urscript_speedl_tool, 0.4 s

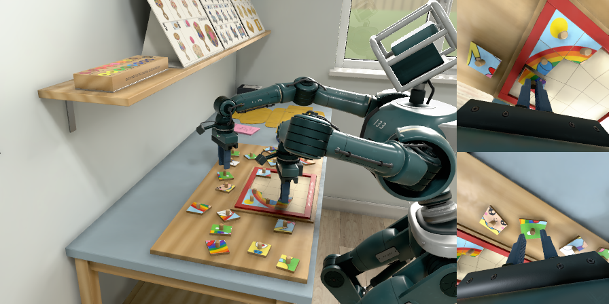R -4 560 1270, 1 100 -1, -47 1 88, 30. L 181 573 1054, 0 100 0, -4 0 100, 10. Base. Camera 1409, 1 38 93, 100 -2 0

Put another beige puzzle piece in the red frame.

speedl(in_tool([-0.003, -0.002, 0.057, 0.00, 0.00, 0.00]), a=5) # right
rq_move(186) # right
speedl(in_tool([0.003, -0.003, 0.015, 0.00, 0.00, 0.04]), a=5) # left
rq_move(255) # left
set_base([0.000, 0.000, 0.000])
